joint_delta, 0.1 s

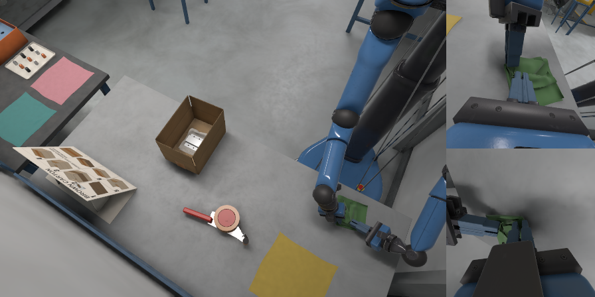R joints -9 21 66 30 -84 -6, 546 -27 24, -2 51 -86, 21 -84 -50, 8. L joints 1 31 37 56 -90 69, 534 35 39, -21 -83 -52, -98 19 8, 3. Torso joints 756. Base. Camera 962 -274 1239, -35 -25 -90, -50 86 -5

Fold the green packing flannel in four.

R500500499500501499501 L508492526497484511503
